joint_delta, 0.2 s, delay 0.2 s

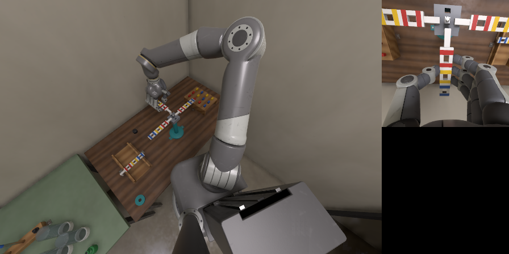R joints 38 42 69 106 -64 75 -92, 562 121 256, -1 2 -100, -47 88 2, 22, tips 0 -23 175, 30 22 178, 0 23 178, -30 23 178. Torso joints 756. Base. Camera 3 133 869, 47 -18 -86, -36 -93 0

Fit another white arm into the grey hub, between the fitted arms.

R507503502505502487508485t500518493i500490496m500489496r500490497 B500500500
